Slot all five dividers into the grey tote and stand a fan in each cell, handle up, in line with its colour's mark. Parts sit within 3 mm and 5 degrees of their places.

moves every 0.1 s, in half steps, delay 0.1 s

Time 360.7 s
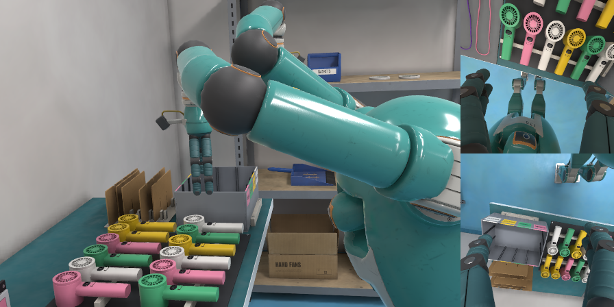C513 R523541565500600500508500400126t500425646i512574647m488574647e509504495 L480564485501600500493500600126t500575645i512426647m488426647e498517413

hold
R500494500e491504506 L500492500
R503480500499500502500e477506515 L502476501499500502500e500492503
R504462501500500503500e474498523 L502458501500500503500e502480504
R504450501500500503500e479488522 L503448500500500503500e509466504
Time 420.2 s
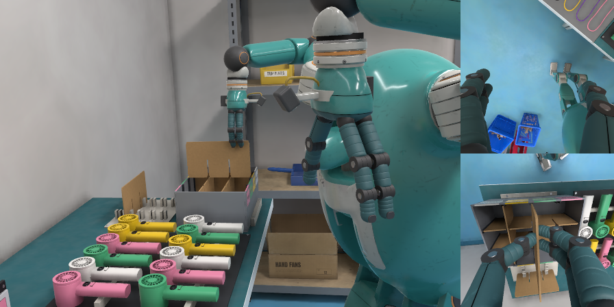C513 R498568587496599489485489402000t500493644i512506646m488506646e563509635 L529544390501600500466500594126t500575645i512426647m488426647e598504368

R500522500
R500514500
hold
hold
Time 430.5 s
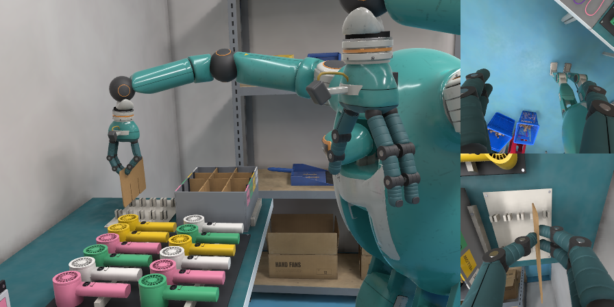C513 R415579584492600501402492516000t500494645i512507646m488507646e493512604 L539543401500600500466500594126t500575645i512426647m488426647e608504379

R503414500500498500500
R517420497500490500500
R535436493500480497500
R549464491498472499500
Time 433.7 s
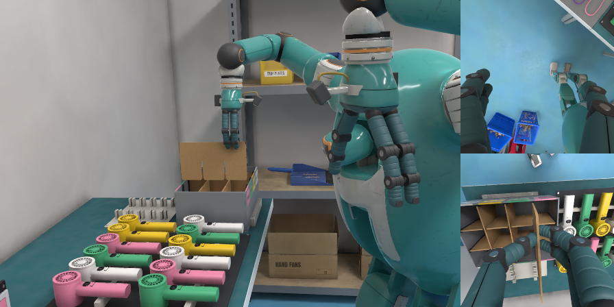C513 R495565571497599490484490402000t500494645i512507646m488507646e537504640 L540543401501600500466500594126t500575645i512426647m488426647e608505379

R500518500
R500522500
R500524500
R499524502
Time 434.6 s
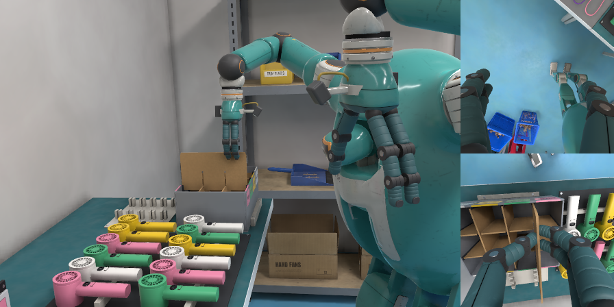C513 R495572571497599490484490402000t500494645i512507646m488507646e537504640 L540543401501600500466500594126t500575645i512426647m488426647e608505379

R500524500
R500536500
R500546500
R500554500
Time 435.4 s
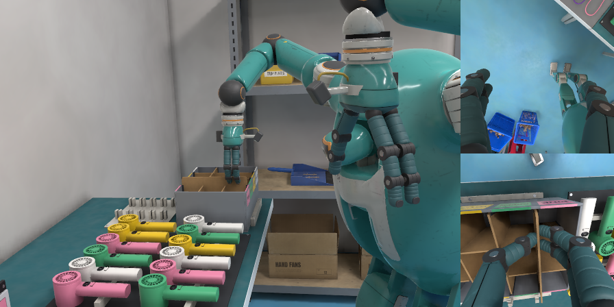C513 R494593571497599490485490402000t500494645i512507646m488507646e530506638 L539544401501600500466500594126t500575645i512426647m488426647e608505379

R500524500
R502510501
hold
hold
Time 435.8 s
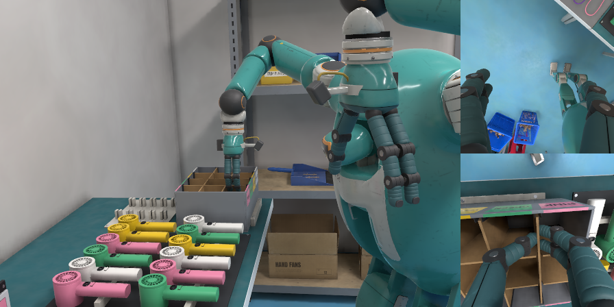C513 R494596571497599490485490402000t500493645i512507646m488508646e529507637 L540544400501600500466500594126t500575645i512426647m488426647e608505379

R499500502t500514493i500486494m500488494
Rt500499500i500499500m500499500
Rt500498500i500501500m500501500
Rt500498500i500503500m500503500
Rt500497499i500503499m500503499
Rt500492500i500508500m500508500
Rt500483500i500517499m500517500
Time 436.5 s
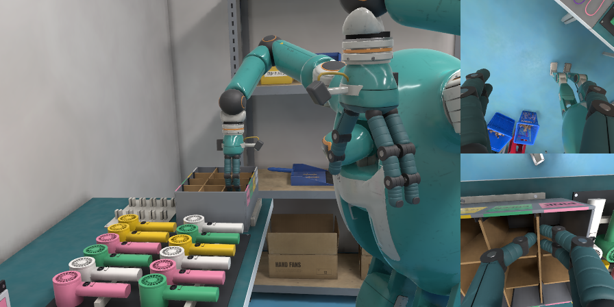C513 R494596571497599490485490402003t500490645i512511646m488511646e529507637 L539544401501600500466500594126t500575645i512426647m488426647e608505379

Rt500482501i500518500m500517501
Ri500513500
hold
Rt500497500
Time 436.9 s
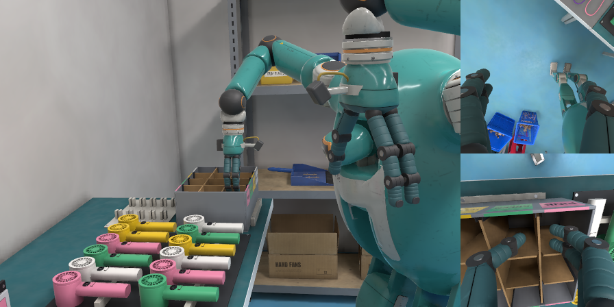C513 R494596571497599490485490402038t500472645i512528646m488527646e529507637 L539544401501600500466500594126t500575645i512426647m488426647e608505379

hold
R501496498
R501488498
R500472500
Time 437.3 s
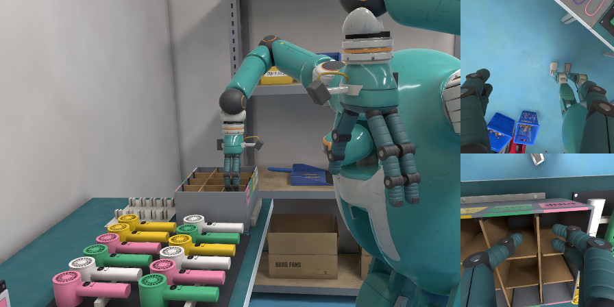C513 R495595571497599490485490402041t500470645i512529646m488528647e529506637 L539544401501600500466500594126t500575645i512426647m488426647e608505379

R499456502
R500440500
R498426499
R496426482
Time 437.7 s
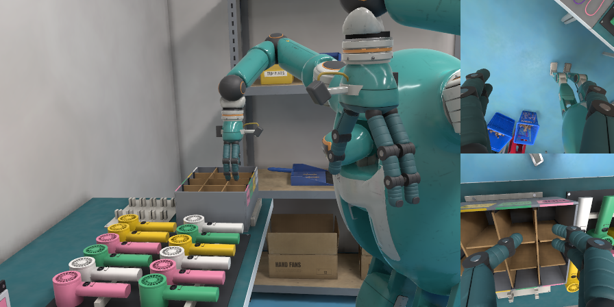C513 R495582571497599490485490402041t500470645i512529646m488528647e535505639 L540543401501600500466500594126t500575645i512426647m488426647e608505379

R490438453501502506500
R482462426503502510500
R476488406505500511500
R473502397503500512500
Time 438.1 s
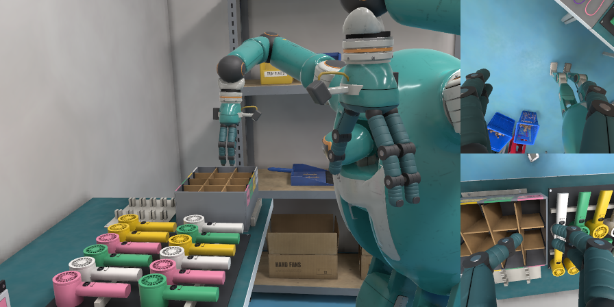C513 R491573556491599492485491402041t500470645i512529646m488528647e520504632 L540544401501600500466500594126t500575645i512426647m488426647e608505379

R476506394502502514500e397494414
R477506395502502514500e407492403
R476506396502500514500e417496396
R476508396503500512500
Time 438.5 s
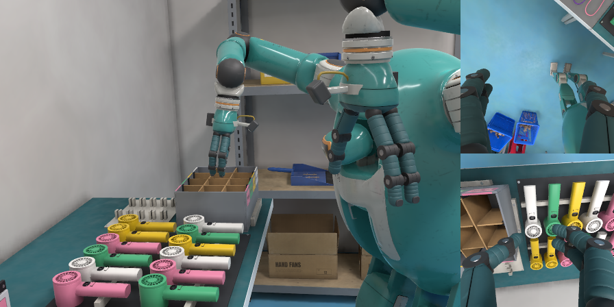C513 R486574533481598495485492402041t500470645i512529646m488528647e499503610 L540544401501600500466500594126t500575645i512426647m488426647e608505379

R476504394503500512500
R476506394502500514500
R476508396502500514500
R479510396504500515500e474502382
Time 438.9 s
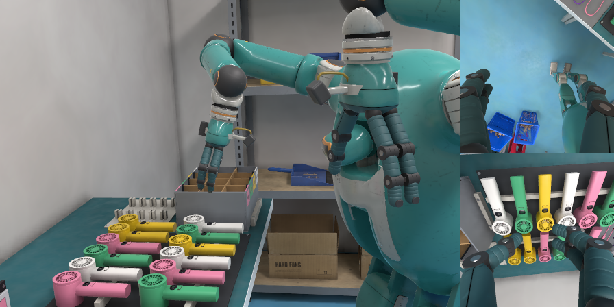C513 R481575510472596498485493401041t500470645i512529646m488528647e487504584 L539543401501600500466500594126t500575645i512426647m488426647e608505379

R482514396504500518500e483504377
R489522396504500522500e492510374
R498536397506500526500
R504540402507500532500
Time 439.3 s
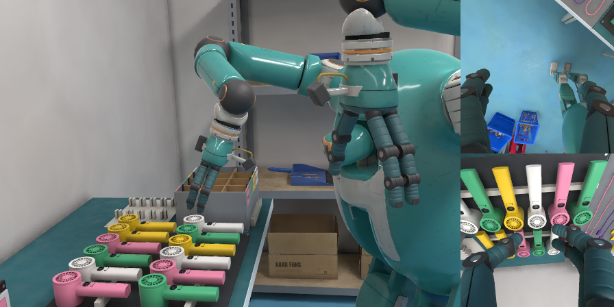C513 R478580487457590502485495401041t500470645i512529646m488528647e485507556 L539544401501600500466500594126t500575645i512426647m488426647e608505379

R512550408507502535500
R519558415509502536500
R525562422509500536500e554548371
R524562429509500536500e564552381
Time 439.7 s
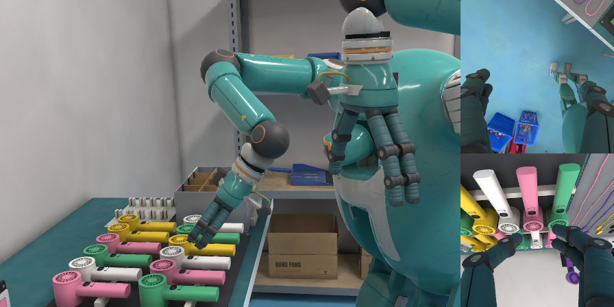C513 R481593468435576509484498401041t500470645i512529646m488528647e494516526 L539543401501600500466500594126t500575645i512426647m488426647e608505379

R524556433508500533500
R520548448507500527500
R513530465504500518500
R507516480501500508500
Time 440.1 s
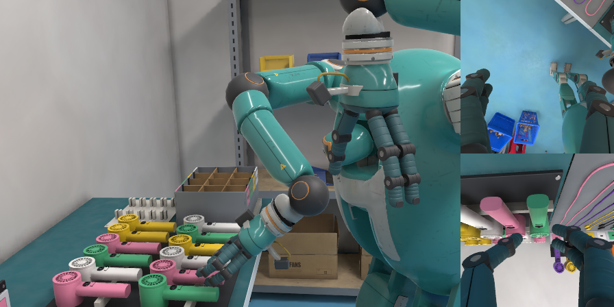C513 R485602456421560513484500401041t500470645i512529646m488528647e507528508 L540544400501600500466500594126t500575645i512426647m488426647e608505379

R502506494499500504500
hold
hold
hold
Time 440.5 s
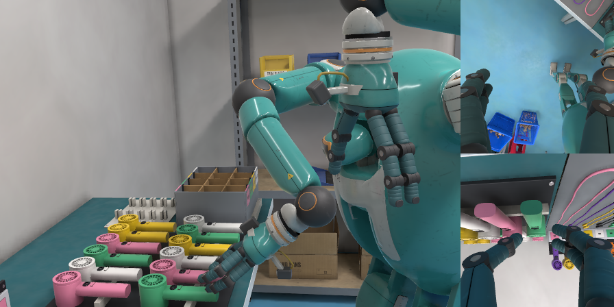C513 R485603455420559513484499401041t500470645i512529646m488528647e508529507 L539543401501600500466500594126t500575645i512426647m488426647e608505379

R500510503501498498500
R501522506
R500532507
R498536506
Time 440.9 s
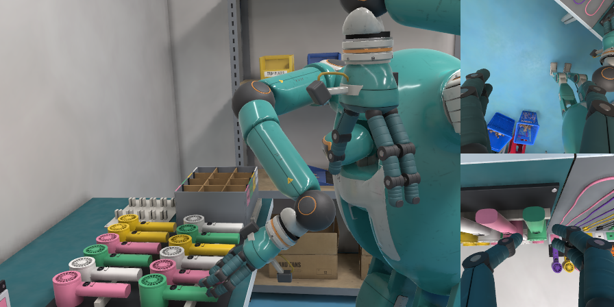C513 R485607456420559513484500401041t500470645i512529646m488528647e508532508 L539544401501600500466500594126t500575645i512426647m488426647e608505379

R496534505500498500500
R495524504
R497512500
hold
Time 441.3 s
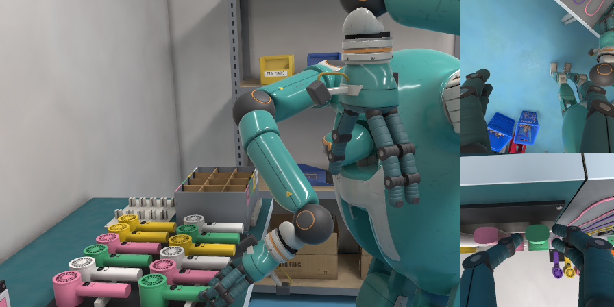C513 R485613457420559512485500401041t500470645i512529646m488528647e508536508 L539544401501600500466500594126t500575645i512426647m488426647e608505379

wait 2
R500502500t500508500i500492500m500492500
Rt500512500i500488500m500488500
Rt500512500i500488500m500488500
Rt500503499i500498499m500498499
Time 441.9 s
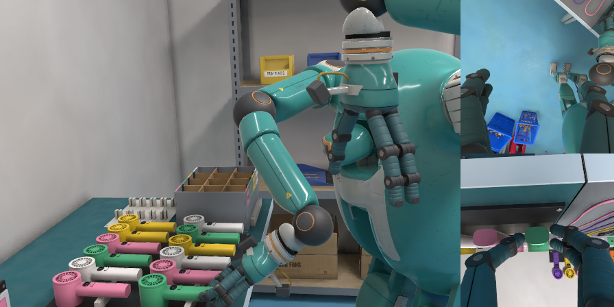C513 R485613457420559512485500401026t500478646i512522647m488521647e508536508 L539544401501600500466500594126t500575645i512426647m488426647e608505379

Rt500514494i500490496m500491496
Rt500525487i500481492m500482492
R500488500t500531484i500476490m500477490
R500470500t500529485e494472501
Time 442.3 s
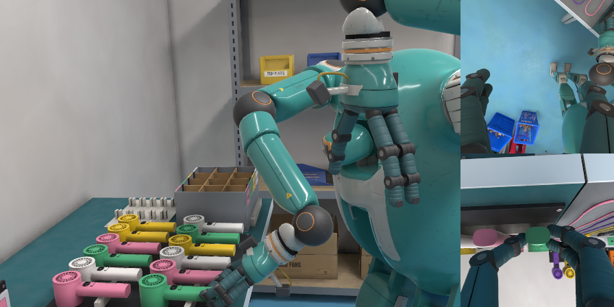C513 R485613457420559512485500401023t500480644i512521646m488519646e508535508 L539544401501600500466500594126t500575645i512426647m488426647e608505379

R499444502497500490500i500474489e482448514
R499420502495500479500e468432531
R497400500495500472500t500528486e463422545
R499398502496500468500e463428552
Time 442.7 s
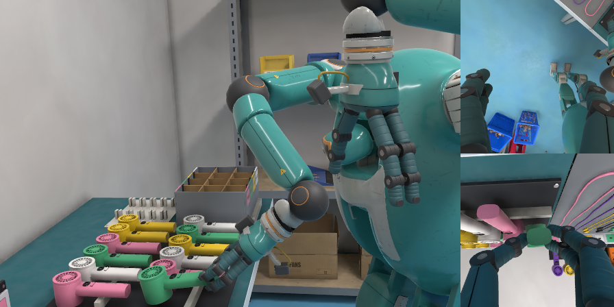C513 R485599457427567510486499401021t500481644i512521646m488518645e502521514 L540543400500600500466500594126t500575645i512426647m488426647e608504379

R495392504495500466500e467432555
R495396511493502465500e470438559
R495404534495502466500
R494420560495500469500
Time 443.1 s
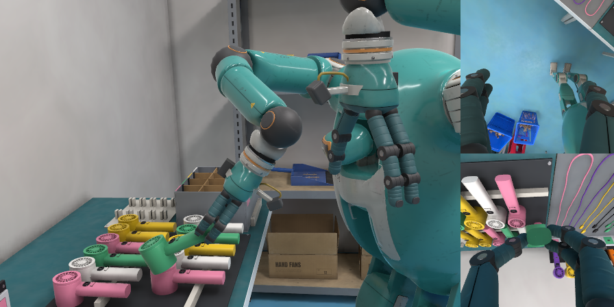C513 R485576459447584507485498401021t500481644i512521646m488518645e494508528 L539544400501600500466500594126t500575645i512426647m488426647e608505379

R492438580496500475500
R494456594496500478500
R493466599498500479500
R492466600497500480500e485484613
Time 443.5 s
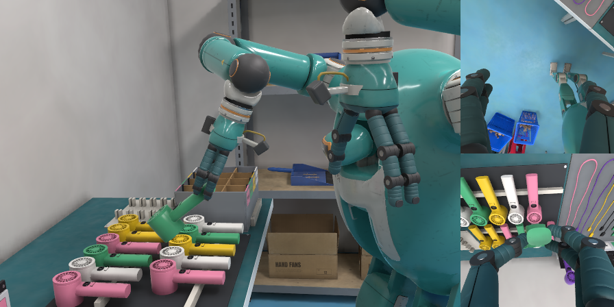C513 R483563477464593503486498401021t500481644i512521646m488518645e487503552 L539544401501600500466500594126t500575645i512426647m488426647e608505379

R492468600497502480500
R495466600497502480500
R495468600498500479500
R497470599498500479500
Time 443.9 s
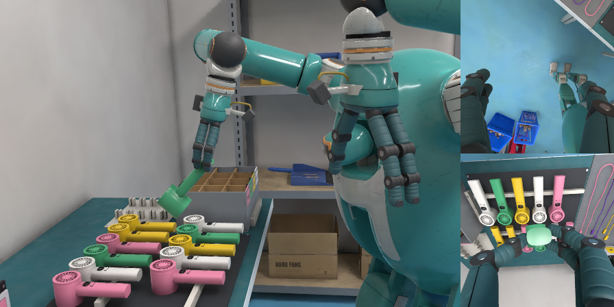C513 R482556499478598500485497401021t500481644i512521646m488518645e487501577 L539544401501600500466500594126t500575645i512426647m488426647e608505379

R501472602498500479500
R505476602498500476500
R511480601498500476500e539502597
R514484601496500475500e547500593
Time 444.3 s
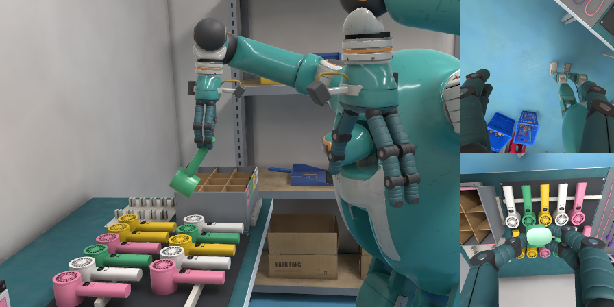C513 R483550522495600498485497401021t500481644i512521646m488518645e494502601 L539544401501600500466500594126t500575645i512426647m488426647e608505379

R518486602497500473500e550506588
R522490602495500472500e556506583
R524492601495500472500
R525494599495500472500
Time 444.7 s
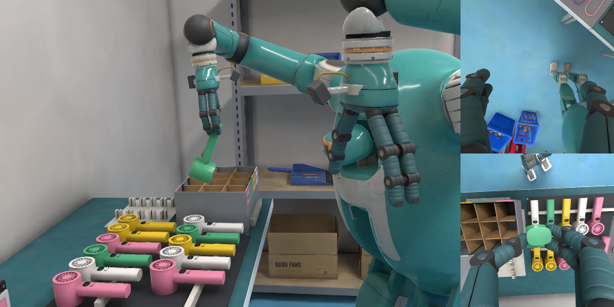C513 R487547545516599494485496401021t500481644i512521646m488518645e507503620 L539544401501600500466500594126t500575645i512426647m488426647e608505379

R526494600495500472500
R526496600497500470500
R523494595497500473500
R521494584498498476500
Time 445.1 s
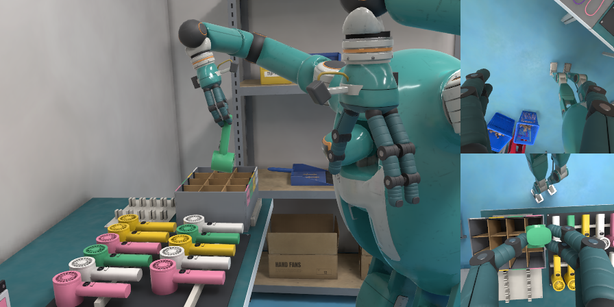C513 R493546567536593490484496401021t500481644i512521646m488518645e520504631 L540543401500600500466500594126t500575645i512426647m488426647e608505379

R516496561499498484500
R509498536500500490500i500473488m500480492
R504500515
hold
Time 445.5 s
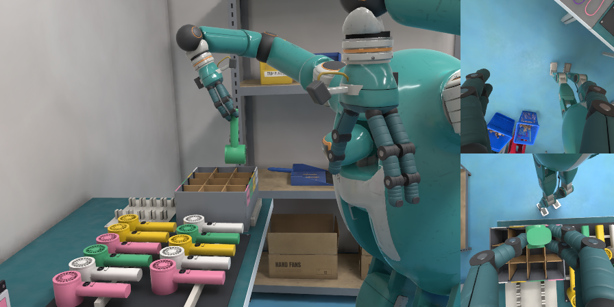C513 R496545578546588489484496401021t500481644i512521646m488518645e525504634 L540543401501600500466500594126t500575645i512426647m488426647e608505379

hold
hold
R500512500t500523490i500478491m500484494
R500526500501502498500t500519493i500481493m500487496
